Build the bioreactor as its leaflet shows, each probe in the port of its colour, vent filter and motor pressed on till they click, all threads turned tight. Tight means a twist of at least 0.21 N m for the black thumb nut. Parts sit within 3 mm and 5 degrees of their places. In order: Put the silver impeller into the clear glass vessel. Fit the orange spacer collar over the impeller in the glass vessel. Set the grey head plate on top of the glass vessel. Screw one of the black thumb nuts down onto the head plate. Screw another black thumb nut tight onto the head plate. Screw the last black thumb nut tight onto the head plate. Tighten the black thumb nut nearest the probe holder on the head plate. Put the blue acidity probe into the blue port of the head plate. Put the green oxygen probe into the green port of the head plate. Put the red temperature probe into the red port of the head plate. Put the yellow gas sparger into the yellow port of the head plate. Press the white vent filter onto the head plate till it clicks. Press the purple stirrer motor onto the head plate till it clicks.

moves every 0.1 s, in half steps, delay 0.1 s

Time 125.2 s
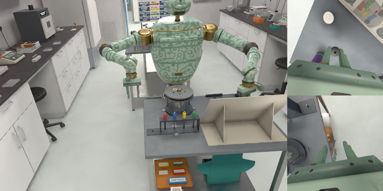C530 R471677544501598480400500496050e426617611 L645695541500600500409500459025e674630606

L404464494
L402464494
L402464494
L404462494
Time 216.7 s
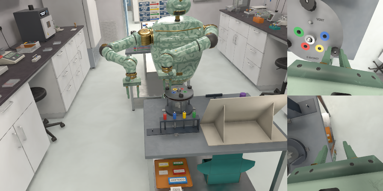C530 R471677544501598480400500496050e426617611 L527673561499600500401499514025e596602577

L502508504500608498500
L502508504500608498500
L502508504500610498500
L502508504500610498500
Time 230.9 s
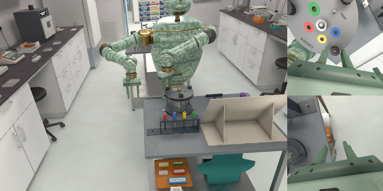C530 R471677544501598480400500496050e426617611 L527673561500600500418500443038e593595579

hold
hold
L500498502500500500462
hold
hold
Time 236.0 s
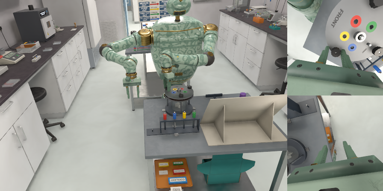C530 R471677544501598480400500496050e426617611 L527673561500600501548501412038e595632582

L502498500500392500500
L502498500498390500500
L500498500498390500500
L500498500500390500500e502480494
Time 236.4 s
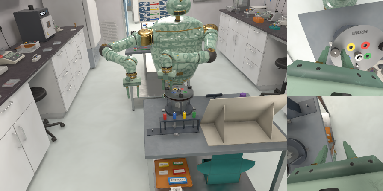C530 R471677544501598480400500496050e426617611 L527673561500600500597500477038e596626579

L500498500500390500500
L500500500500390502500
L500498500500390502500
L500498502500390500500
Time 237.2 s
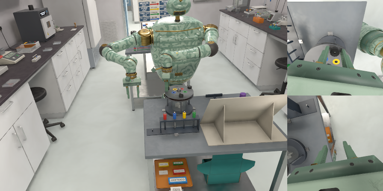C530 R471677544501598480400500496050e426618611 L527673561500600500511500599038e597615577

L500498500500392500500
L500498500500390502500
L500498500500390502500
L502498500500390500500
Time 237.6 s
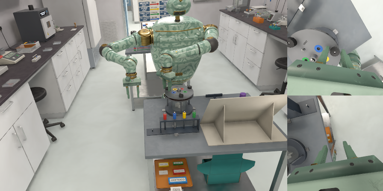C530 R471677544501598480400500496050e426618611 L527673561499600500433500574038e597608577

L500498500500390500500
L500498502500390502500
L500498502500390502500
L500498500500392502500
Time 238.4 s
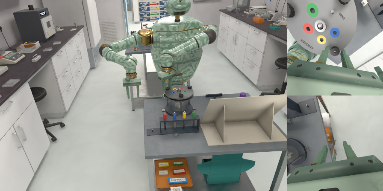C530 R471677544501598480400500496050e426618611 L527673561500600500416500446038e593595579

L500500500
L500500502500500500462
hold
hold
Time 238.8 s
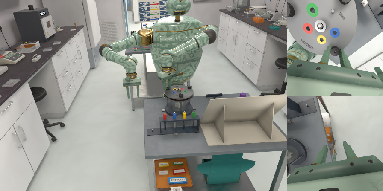C530 R471677544501598480400500496050e426618611 L527673561500600500416500446025e593595579

hold
L500498500500514500500
L500498500500556500500
L500500500500594500500
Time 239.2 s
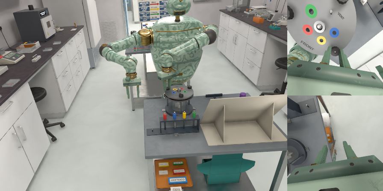C530 R471677544501598480400500496050e426618611 L527673561500600500411500455025e593596579

L500500500500608500500
L500500502500610498500
L500500502500610498500
L500500502500610498500
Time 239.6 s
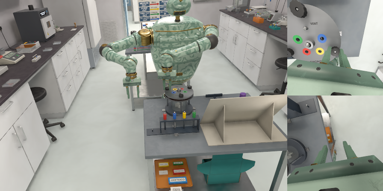C530 R472677544501598480400500496050e426618611 L527673561499600500406499535025e596603577

L500500502500610498500
L500500502500610498500
L500500502500610498500
L500500502500610498500
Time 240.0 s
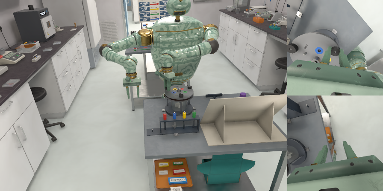C530 R471677544501598480400500496050e426618611 L527673561499600500464499593025e598610577

L500500504500610498500
L500500504500610498500
L500502504500610498500
L500502504500610498500
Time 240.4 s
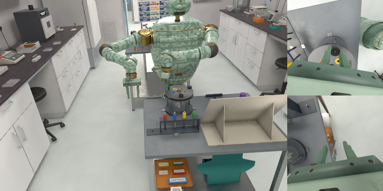C530 R471677544501598480400500496050e426618611 L527673560499600501546500589025e598617577

L500502504500610498500
L500502506500610498500
L500502506500610498500
L500502506500612498500
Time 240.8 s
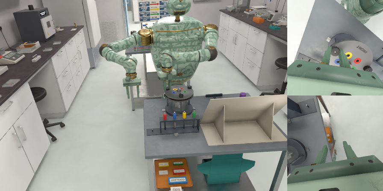C530 R471677544501598480400500496050e426618611 L527673560499600500597501525025e597623578

L500502506500612500500
L500502506500610500500
L500502506500610498500
L500502508500612498500
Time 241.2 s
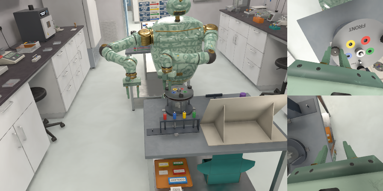C530 R471677544501598480400500496050e426618611 L527673560499600500583501444025e596628580

L500502508500612500500
L500502508500610500500e489530514
L500502508500610500500e487530516
L500502508500598498500e489524514
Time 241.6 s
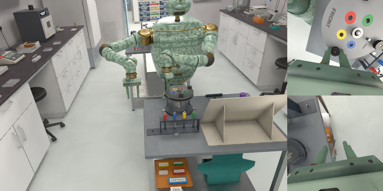C530 R471677544501598480400500496050e426617611 L527673560499600500513500401025e595634582

L500502508500556498500
hold
hold
L500498502500500500500
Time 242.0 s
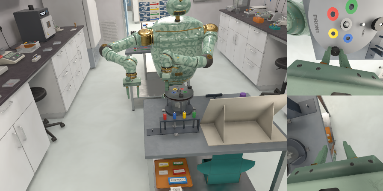C530 R471677544501598480400500496050e426617611 L527673560499600500479499402025e593637584

hold
hold
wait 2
L500498502500500500513
hold
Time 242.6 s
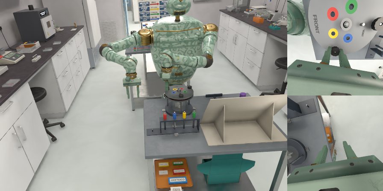C530 R471677544501598480400500496050e426617611 L527673560499600500478500402025e593637584

hold
hold
L502500502500474500500
L502502504500428500500
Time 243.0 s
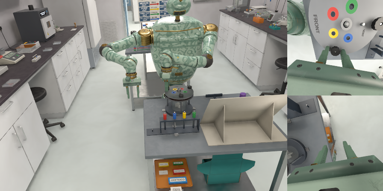C530 R471677544501598480400500496050e426617611 L527673560499600500478500402038e593637584

L500502504500398500500
L500500502500390500500
L500500502500388500500
L500498500500388500500
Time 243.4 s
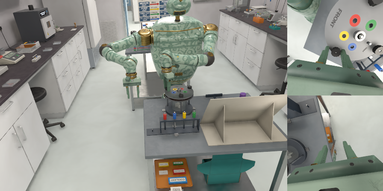C530 R471677544501598480400500496050e426617611 L527673561500600500544500410038e595632581

L500498500500388500500
L502498500500388500500
L502498500500390500500e506482494
L500498500498390500500
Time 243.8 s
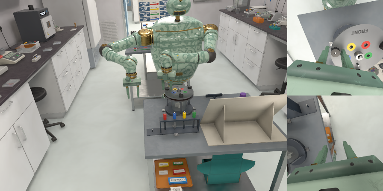C530 R471677544501598480400500496050e426617611 L527673561500600500597500475038e596626579

L500500500498388500500
L500498500500388502500
L500498502500388502500
L500498502500388500500
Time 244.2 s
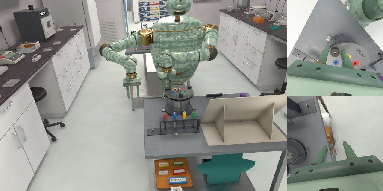C530 R471677544501598480400500496050e426617611 L527673561500600500582500557038e597621578

L500498500500390500500
L500498500500390500500
L500498500500388500500
L500498500500388502500
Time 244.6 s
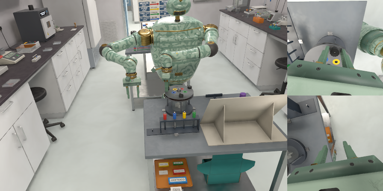C530 R471677544501598480400500496050e426617611 L527673561500600500511500599038e597614577

L500498500500390502500
L502498502500390500500
L500498502500390500500
L500498500500388502500
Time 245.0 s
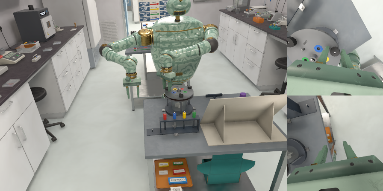C530 R471677544501598480400500496050e426617611 L527673561500600500432500573038e597608577

L500498500500414502500
L502498500500460500500
hold
hold
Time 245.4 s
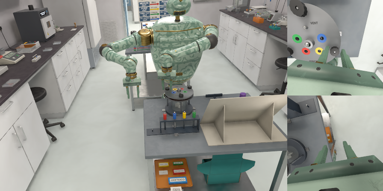C530 R471677544501598480400500496050e426617611 L527673561500600500402500521038e596603577

L500500502
hold
hold
hold
L500500502
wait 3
L500498500500500500462
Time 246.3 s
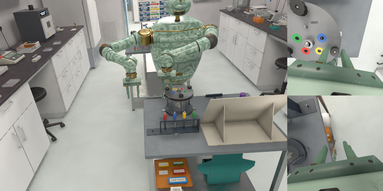C530 R471677544501598480400500496050e426617611 L527673561500600500402500521038e595603577

hold
hold
hold
L498500502500524500500
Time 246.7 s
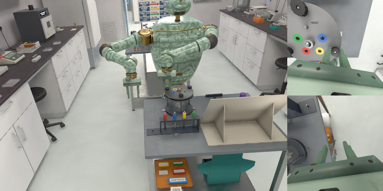C530 R472677544501598480400500496050e426617611 L527673561500600500402500521025e595603577

L498500502500566500500
L498500502500594500500
L498500502500602500500
L498500504500604500500
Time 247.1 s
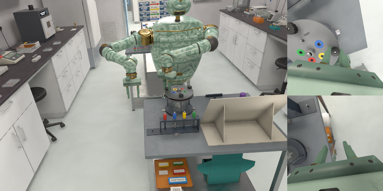C530 R472677544501598480400500496050e426617611 L527673561500600500426500567025e596606577

L498500504500606498500
L498500504500606498500
L498500504500604498500
L498500504500604498500
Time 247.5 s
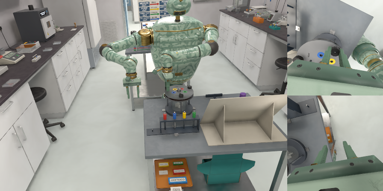C530 R472677544501598480400500496050e426617611 L527673561499600500496500600025e597613577

L498500504500604498500
L498500504500606498500
L498500506500606498500
L498500506502604500500
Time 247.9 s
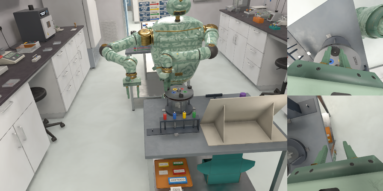C530 R471677544501598480400500496050e426617611 L527673560500600500568500573025e597619577

L498502506502604500500
L500502506502582498500
L500502506502540498500
hold
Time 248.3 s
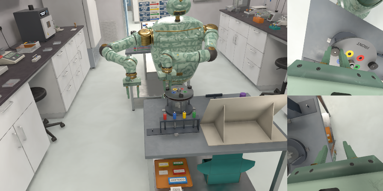C530 R471677544501598480400500496050e426617611 L527673560499600500599501517025e597624578

hold
L500500506502522498500
L500502506502544498500
L500502506502550498500
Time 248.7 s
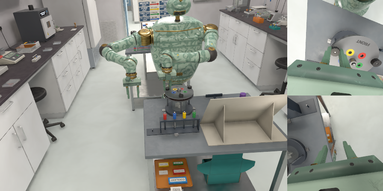C530 R471677544501598480400500496050e426617611 L527673560499600500600501505025e597624579

L500502506502550498500
L500502506502550498500
L500502506502550498500
L500502508502550498500
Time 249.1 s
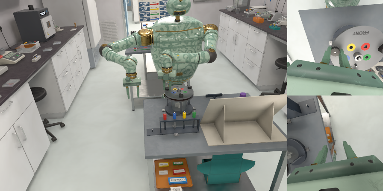C530 R471677544501598480400500496050e426617611 L527673560499600500595501469025e597627579

L500502508500550498500
L500498502500486500500
hold
hold
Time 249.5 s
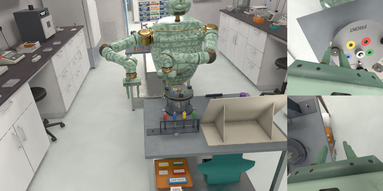C530 R471677544501598480400500496050e426617611 L527673560499600500592501461025e596628580

hold
hold
L500498502500510500500
L500498502500522500500
L500498502500528500500
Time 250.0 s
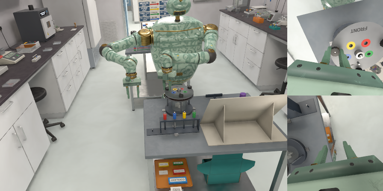C530 R471677544501598480400500496050e426617611 L527673560499600500591501459025e596628580

L500498502500526500500
L500498502500518500500
hold
hold
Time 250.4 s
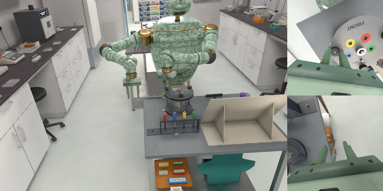C530 R471677544501598480400500496050e426617611 L527673560499600500584501445025e596628580

hold
hold
L500498502500502500517
hold
hold
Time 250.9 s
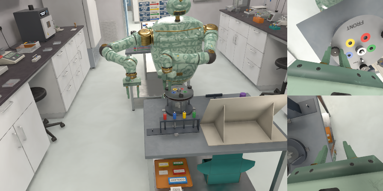C530 R471677544501598480400500496050e426617611 L527673560499600500583501445030e596629580

hold
L502486500500498500500
L502462500500496500500
L502452496500478500500
